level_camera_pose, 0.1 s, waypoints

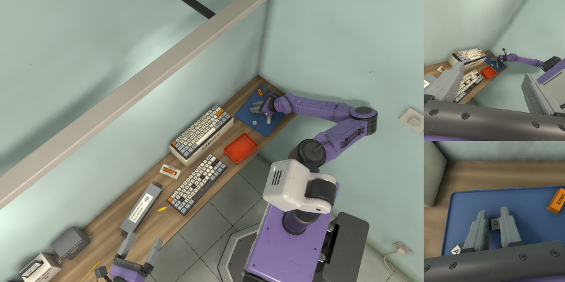R 174 1350 853, -61 71 35, 50 0 87, 22. L -227 991 166, 34 14 93, 88 -41 -26, 94. Base. Camera 1376, -2 89 45, 100 3 0
R544837463439571535550500587022 L443748291534514593588459474094 B500500500

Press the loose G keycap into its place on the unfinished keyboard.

R543837463439571536551500586013 B501500500
